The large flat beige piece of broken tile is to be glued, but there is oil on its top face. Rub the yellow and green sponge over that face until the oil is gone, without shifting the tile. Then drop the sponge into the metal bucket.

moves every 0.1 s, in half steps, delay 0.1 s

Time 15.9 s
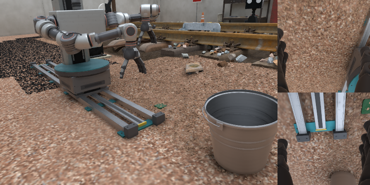C521 R488583545500600500580500560126t500425645i523574647m500574647r477574647e404538557 L514557664500600500420500440126t500576645i523426647m500426647r477426647e527512745

hold
B504500500
B513500500
B525500500
B537500500
B547500500
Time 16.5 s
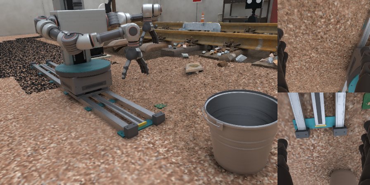C521 R492582539500600500580500560126t500425645i523574647m500574647r477574647e407538552 L518557658500600500420500440126t500576645i523426647m500426647r477426647e530512741

B555500500
B560501500
B562501500
B561500500
B558500500
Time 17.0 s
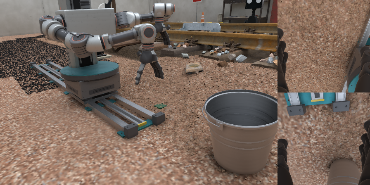C521 R512583513500600500580500560126t500425645i523574647m500574647r477574647e426538528 L538557633500600500420500440126t500576645i523426647m500426647r477426647e549512717

B553500500
B545500500
B534500499
B523500500
B511500500
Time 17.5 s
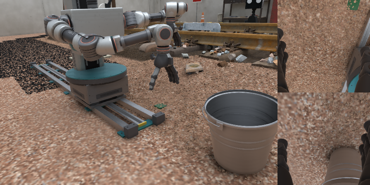C521 R527583493500600500580500560126t500425645i523574647m500574647r477574647e442538506 L553557612500600500420500440126t500576645i523426647m500426647r477426647e565512694

hold
hold
hold
hold
hold
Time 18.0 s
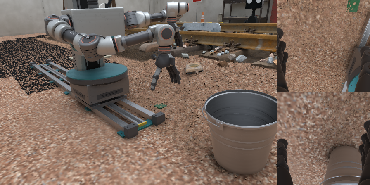C521 R528583492500600500580500560126t500425645i523574647m500574647r477574647e444538504 L554557611500600500420500440126t500576645i523426647m500426647r477426647e567512692

L493514491500508500500t500496500i500504500m500504500r500504500
L486528483502518500500t500490500i500510500m500510500r500510500
L482538474502528500500t500488500i500512500m500512500r500512500
L479546470502534498500t500490500i500511500m500511500r500511500
L475552467502534498500t500492500i500511500m500511500r500511500
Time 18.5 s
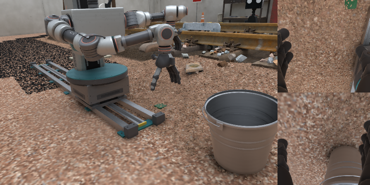C521 R528583491500600500580500560126t500425645i523574647m500574647r477574647e444538504 L550564607500600501411501454111t500566645i523437647m500437647r477437647e569511688

L475552467502534500500t500493500i500511500m500511500r500511500
L475552467502536500500t500494500i500504500m500504500r500504500
L473552465502536500500t500494500i500504500m500504500r500504500
L473552465502536500500t500495500i500499500m500499500r500499500
L475552465502536498500t500498500i500504500m500504500r500504500e516498433
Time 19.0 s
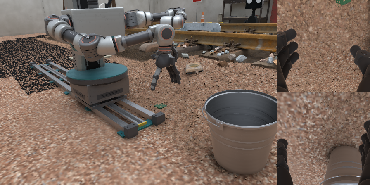C521 R528583491500600500580500560126t500425645i523574647m500574647r477574647e444538504 L543579597502600504401502487092t500557646i523447647m500447647r477447647e575512672

L475552467502536498500t500501499i500501500m500501500r500501500e514504435
L475550467502536500500t500497500i500502500m500502500r500502500e510512435
L475552467502536500500t500489500i500504500m500504500r500504500e508514434
L475552465502536500500t500498500i500501500m500501500r500501500
L475552465502534500500t500496500i500502500m500502500r500502500
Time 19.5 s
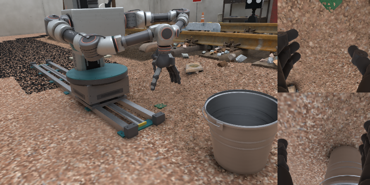C521 R528583491500600500580500560126t500425645i523574647m500574647r477574647e444538504 L536594588504600506403503523083t500551646i523451647m500451647r477451647e578514653

L473552467502534500500t500502500i500499500m500499500r500499500
L473552467502536498500
L475552465502536498500
L475550465502536500500
L475552467502536500500
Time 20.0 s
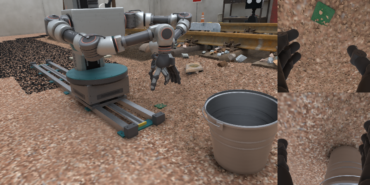C521 R528583491500600500580500560126t500425645i523574647m500574647r477574647e444538504 L529608579507599507416502555084t500552646i523450647m500450647r477450647e578520633

L475552467502536500500
L475550467502534500500e484518440
L477544472500530500500e483516448
L484534478500524498500
L491518489500514500500
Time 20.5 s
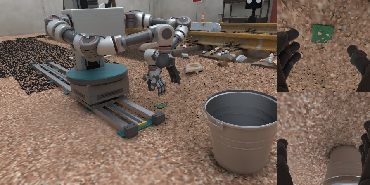C521 R528583491500600500580500560126t500425645i523574647m500574647r477574647e444538504 L522622570510599507438501578084t500552646i523450647m500450647r477450647e573527616

hold
hold
hold
hold
L506522505500498498500t500495500i500504500m500504500r500504500
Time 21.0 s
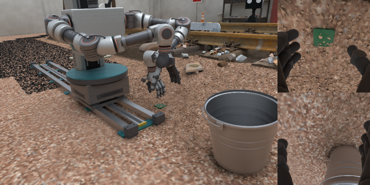C521 R528583491500600500580500560126t500425645i523574647m500574647r477574647e444538504 L521623569510599506441501581084t500552646i523450647m500450647r477450647e572528614

L511546509
L515560511502498498500i500504500m500504500r500504500
L515564511502498496500i500501500m500501500r500501500
L511556509t500501500i500502500m500502500r500502500
L507542507i500501500m500501500r500501500
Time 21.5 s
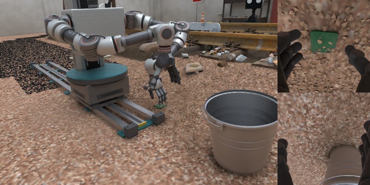C521 R528583491500600500580500560126t500425645i523574647m500574647r477574647e444538504 L525637572512599508440501580076t500547646i523454647m500454647r477454647e571535614

L505534507t500497500i500503500m500503500r500503500
L506532505t500500499i500500499m500500499r500500499
L504530502t500496500i500502500m500502500r500502500
L504524500t500500499i500499500m500499500r500499500
L502514502
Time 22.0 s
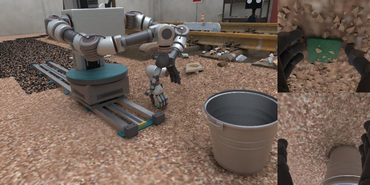C521 R528583491500600500580500560126t500425645i523574647m500574647r477574647e444538504 L526647573512599508440501580073t500546645i523456646m500456646r477456646e569541614

hold
hold
Lt500497500i500503500m500503500r500503500
Lt500491500i500509500m500509500r500508500
L500502500t500488500i500512500m500512500r500512500
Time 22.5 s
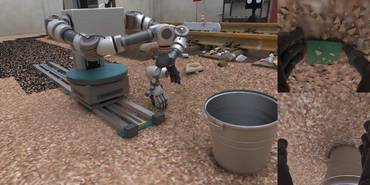C521 R528583491500600500580500560126t500425645i523574647m500574647r477574647e444538504 L526647573513599507440502580072t500546645i523456646m500456647r477456647e569541615

Lt500488500i500512500m500512500r500512500
Lt500489500i500512500m500512500r500512500
Lt500497500i500502500m500502500r500501500
Lt500494499i500503499m500505499r500503499
Lt500494499i500503499m500505499r500503499
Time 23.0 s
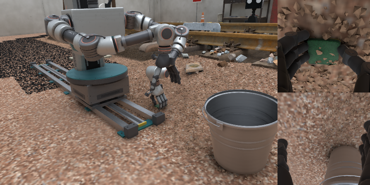C521 R528583491500600500580500560126t500425645i523574647m500574647r477574647e444538504 L526647573513599507440502580051t500534645i523467647m500465647r477467647e569541614

hold
Li500502500
Lt500496499i500502500m500506500r500503500
Lr500503500
Lm500507500r500503500
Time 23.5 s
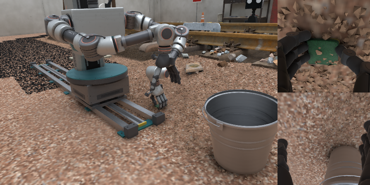C521 R528583491500600500580500560126t500425645i523574647m500574647r477574647e444538504 L526647573513599507440502580047t500530644i523471646m500465646r477468646e569541614

Lt500497500r500503500
L500502502
L500500502t500497500r500503500
Li500501500m500507499
Lt500496499i500502500r500504499
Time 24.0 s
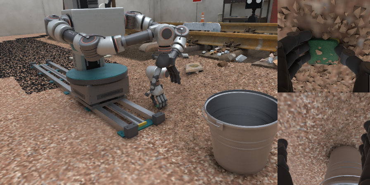C521 R528583491500600500580500560126t500425645i523574647m500574647r477574647e444538504 L526647573513599507440502580043t500529644i523471646m500468647r477470647e569541614

Lm500505499
hold
L498500500i500501500r500503500
L494496495
L489492493m500503500
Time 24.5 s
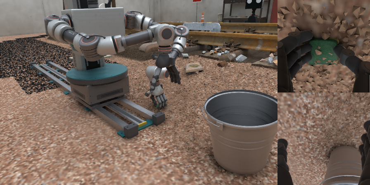C521 R528583491500600500580500560126t500425645i523574647m500574647r477574647e444538504 L526647573512599508440501580039t500528644i523473646m500471646r477471646e569541614

L483492486t500497500i500501500
L476496482m500503500r500502500
L472500479
L470500477t500498500
L470500477t500499500
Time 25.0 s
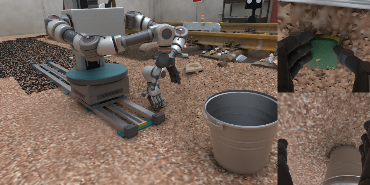C521 R528583491500600500580500560126t500425645i523574647m500574647r477574647e444538504 L520646568512599508440501580038t500527644i523474646m500471647r477473646e567542609

L474500479i500500501r500501500
L485500487t500499500i500499501m500502500
L494500495
hold
Lt500499500r500501500
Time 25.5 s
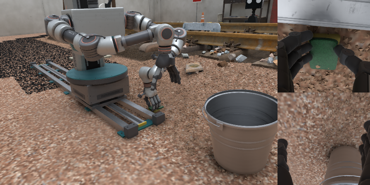C521 R528583491500600500580500560126t500425645i523574647m500574647r477574647e444538504 L515646565512599508440501580039t500528645i523473647m500471647r477473647e563544604

Lt500499500m500502500
L502502500t500504500i500496500m500498500r500496500
Lt500512500i500488500m500490500r500489500
L502502502t500517500i500483500m500485500r500484500
Lt500516500m500486500r500486500
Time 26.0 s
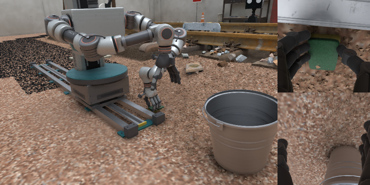C521 R528583491500600500580500560126t500425645i523574647m500574647r477574647e444538504 L516646565512599508440501580051t500535645i523467647m500465647r477466647e563544604

Li500491500
L502502500t500505500m500496500
hold
L502502502
L509504509500498500500
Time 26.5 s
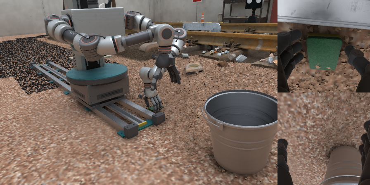C521 R528583491500600500580500560126t500425645i523574647m500574647r477574647e444538504 L516647565512599508440501580074t500547645i523455647m500455647r477455647e563544605

L515506515
L515508515500498500500
L513508511
L507504507
hold
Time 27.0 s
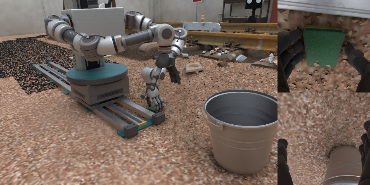C521 R528583491500600500580500560126t500425645i523574647m500574647r477574647e444538504 L519648568512599508438501579074t500547645i523455647m500455647r477455647e565544608

Lm500501500
L500500500
Lt500498500i500502500m500502500r500503500
Lt500492500i500508500m500507500r500508500
Lt500489500i500512500m500511500r500512500
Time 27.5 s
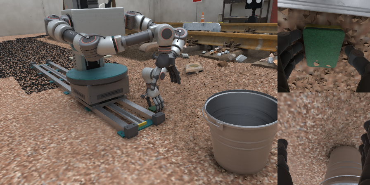C521 R528583491500600500580500560126t500425645i523574647m500574647r477574647e444538504 L519648569512599508438501579073t500546645i523456647m500455647r477456647e565544608

Lt500489500i500512500m500511500r500512500
Lt500499500i500501500m500501500r500501500
Lt500492498i500504499m500504499r500504499
Lt500486497i500508498m500507498r500507498
Lt500482496i500510498m500509498r500510498
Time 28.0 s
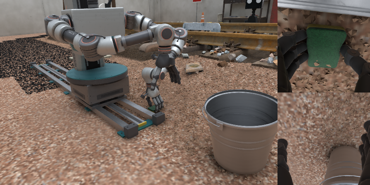C521 R528583491500600500580500560126t500425645i523574647m500574647r477574647e444538504 L519648568512599508438501579055t500537645i523465647m500464647r477465647e565544608

L500496500t500485497i500509499m500508499r500509499
L500478500t500487497i500509499m500508499r500509499
L502456502t500491499r500507500
L508444505500498500500t500495500i500506500m500505500r500505500
L517442514500496500500t500498500i500504500m500503500
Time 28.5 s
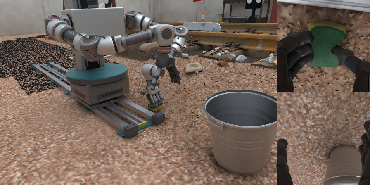C521 R528583491500600500580500560126t500425645i523574647m500574647r477574647e444538504 L520641569512599508438501579035t500525643i523473646m500472646r477474646e567541609

L535448532500492500500t500499500
L558456548502486500500t500499500r500502500
L567460557502482500500t500499500i500502500m500501500r500501500e532456583
L570462561500482500500t500499500
L574462563500482500500r500501500
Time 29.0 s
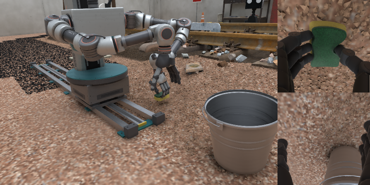C521 R528583491500600500580500560126t500425645i523574647m500574647r477574647e444538504 L533628580511599509430502571039t500529645i523473647m500473646r477474646e575530625

L574464563502482500500t500498500m500501500
L572464563502482498500i500502500
L572466563502482498500
L574466563500482500500t500497499m500501500r500501500
L576468564500482500500
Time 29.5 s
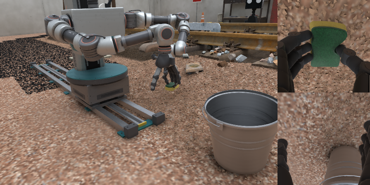C521 R528583491500600500580500560126t500425645i523574647m500574647r477574647e444538504 L554618598510599511418501558041t500531645i523472647m500472646r477474646e578521655

L574468563502482500500t500497499
L574468563502482500500m500501500
L574468563500482498500
L574468563500482498500
L576468564502482500500
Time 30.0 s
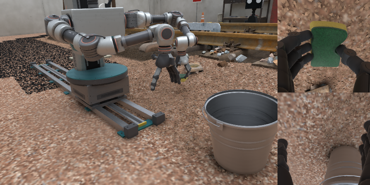C521 R528583491500600500580500560126t500425645i523574647m500574647r477574647e444538504 L575609616507599512409501542043t500532645i523472647m500471647r477473647e571518683

L574468563502482500500
L574470563500482498500
L574468563500480498500
L574468563500482500500
L572470561502482500500
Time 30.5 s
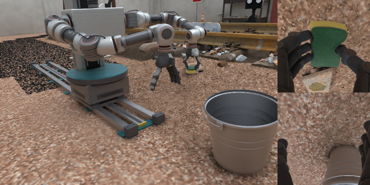C521 R528583491500600500580500560126t500425645i523574647m500574647r477574647e444538504 L596600634504599513403501525043t500532645i523472647m500471647r477473647e563517698

L561474552502484498500
L548480543500488498500e489506511
L528488523500494498500e493506505
Le498502502
L500500500
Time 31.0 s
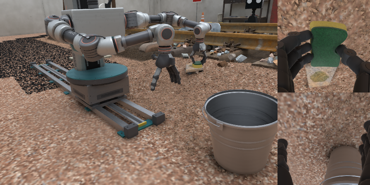C521 R528583491500600500580500560126t500425645i523574647m500574647r477574647e444538504 L609594644503599514401501515043t500532645i523472647m500471647r477473647e560518702

hold
hold
hold
L506504523500496500500
L509508549500490500500
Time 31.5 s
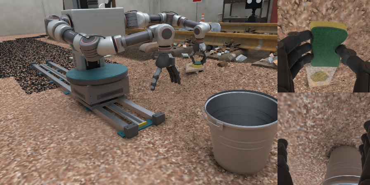C521 R528583491500600500580500560126t500425645i523574647m500574647r477574647e444538504 L609594645504599514401501514043t500532645i523472647m500471647r477473647e560518702

L513512570500486500500
L518514584500484500500e471512531
L519516592500482500500e469516533
L519516594500482500500
L519516596500482498500
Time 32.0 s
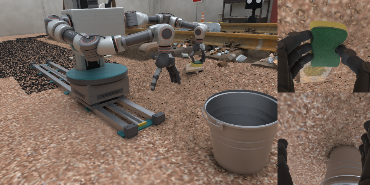C521 R528583491500600500580500560126t500425645i523574647m500574647r477574647e444538504 L614598667501599514400501499043t500532645i523472647m500471647r477473647e553520710

L519518596502482498500
L521516596502482500500
L521516594500482500500
L519516594500482498500e487510511
L518516588502482498500e493512505
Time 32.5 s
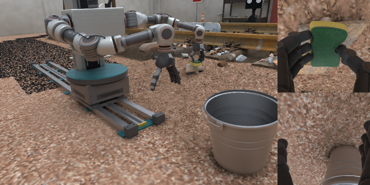C521 R528583491500600500580500560126t500425645i523574647m500574647r477574647e444538504 L620603694498599514402501482043t500532645i523472647m500471647r477473647e548521716

L515518574502484500500
L512518559500490500500
L510522543500496498500
L507526531
L506528525
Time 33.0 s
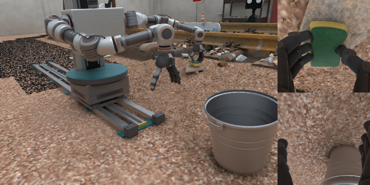C521 R528583491500600500580500560126t500425645i523574647m500574647r477574647e444538504 L623608711497599514404501472043t500532645i523472647m500471647r477473647e548523716

L504526520
L501516512
L499510506
Lt500496500
hold
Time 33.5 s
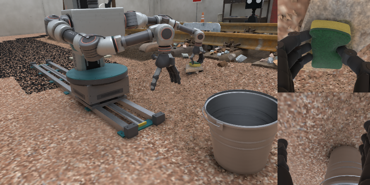C521 R528583491500600500580500560126t500425645i523574647m500574647r477574647e444538504 L624612714497599514404501472044t500533645i523472647m500471647r477473647e549524714

L498506504
L495508512
L490508517
L473508513
L458508502e465506531
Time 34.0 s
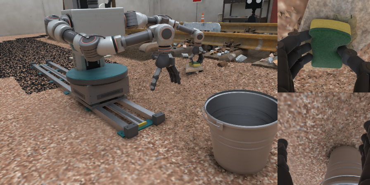C521 R528583491500600500580500560126t500425645i523574647m500574647r477574647e444538504 L623612715498599514404502472044t500533645i523472647m500471647r477473647e549524715

L451506483e463504531
L457506468e474498522
L487506465e500498500
L521506466
L548506479
